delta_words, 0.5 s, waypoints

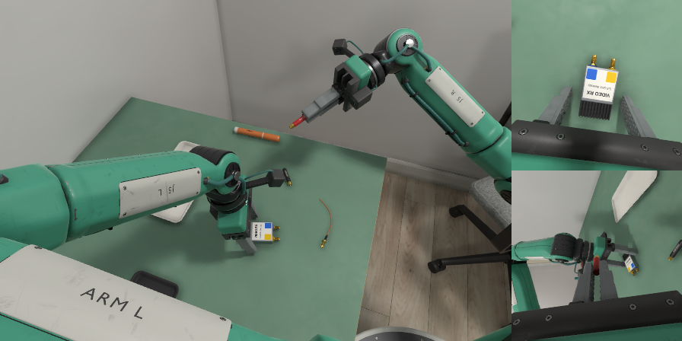R 86 440 475, -83 31 -47, 13 92 37, 9. L -35 614 317, 25 97 -2, -4 -1 -100, 70. Camera 1392, -3 79 61, 100 4 0

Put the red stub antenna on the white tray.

R left 31 down 3 near 6 tipnear 5 cw 2 close 9 L left 4 up 69 away 18 tipaway 3 ccw 9 tipright 9 close 6
